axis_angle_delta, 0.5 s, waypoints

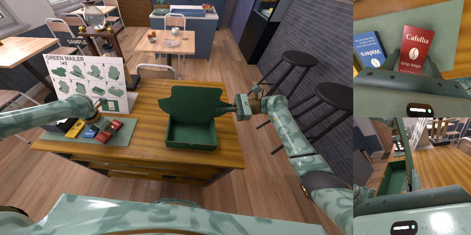R 516 -143 951, 4 97 -24, 99 -2 10, 2. L 427 383 826, 10 -4 -99, -38 -93 -1, 67. Base. Head 6 53. Camera 147 8 1347, 60 6 -80, 10 -100 0

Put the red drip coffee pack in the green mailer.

right position: 0.0 -0.1 -0.2; rotation: -0.27 0.93 -0.26 0.3; gripper: 0.0
left position: 0.0 0.0 0.0; gripper: 6.1
